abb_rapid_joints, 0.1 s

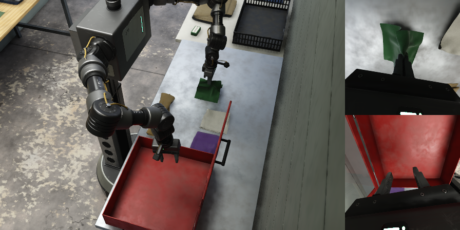R joints 112 56 -135 118 -57 -6 45, 451 -400 232, 10 0 -99, -97 -21 -10, 55. L joints 82 33 -119 107 -58 -16 -17, 439 242 95, 0 -2 -100, 4 -100 2, 3. Torso joints 939. Base. Camera 798 -1168 1545, -25 59 -77, 93 36 -3
T_ROB_R: MoveAbsJ [112.0,55.5,-135.3,117.8,-57.2,-6.0,44.6], vmax, fine, tool0;
T_ROB_R: g_MoveTo 54.7;
T_ROB_L: MoveAbsJ [81.7,33.0,-119.4,106.6,-57.7,-15.7,-17.3], vmax, fine, tool0;
T_ROB_L: g_MoveTo 3.1;
Set_torso [938.9];
Set_base [0.0,0.0,0.0];

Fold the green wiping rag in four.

T_ROB_R: MoveAbsJ [112.0,55.6,-135.3,117.9,-57.2,-6.0,44.6], vmax, fine, tool0;
T_ROB_L: MoveAbsJ [84.4,32.4,-117.8,110.8,-60.3,-14.4,-12.6], vmax, fine, tool0;
Set_base [0.1,0.0,0.0];
